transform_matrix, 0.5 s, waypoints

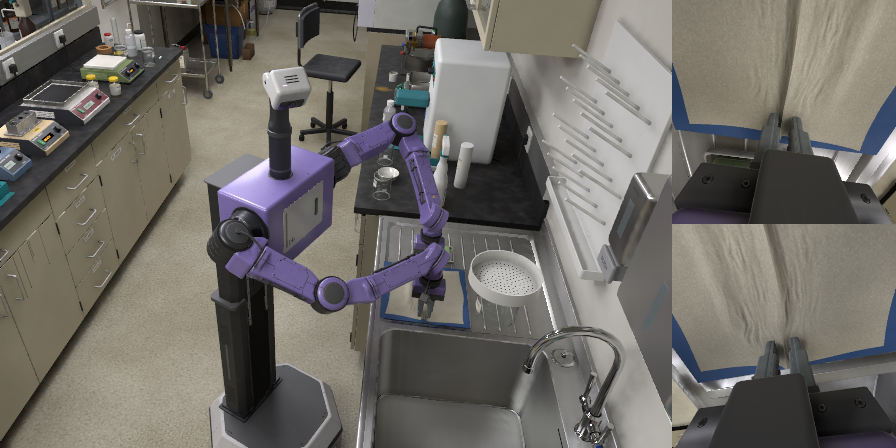R 482 139 18, 0 0 -100, 92 40 0, 17. L 399 331 18, 0 0 -100, -92 -39 0, 15. Base. Camera 866 -1101 1233, -41 71 -58, 85 52 4
right matrix: -0.402 0.916 -0.001 0.482 0.916 0.402 0.001 0.139 0.001 -0.001 -1.000 0.018; gripper: 0.017
left matrix: 0.392 -0.920 -0.002 0.399 -0.920 -0.392 0.002 0.331 -0.003 0.001 -1.000 0.018; gripper: 0.015
base: 0.000 0.000 0.000

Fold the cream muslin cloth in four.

right matrix: -0.402 0.916 0.000 0.487 0.916 0.402 0.000 0.141 0.000 0.000 -1.000 0.016; gripper: 0.002
left matrix: 0.392 -0.920 -0.002 0.403 -0.920 -0.392 0.002 0.334 -0.003 0.001 -1.000 0.016; gripper: 0.000
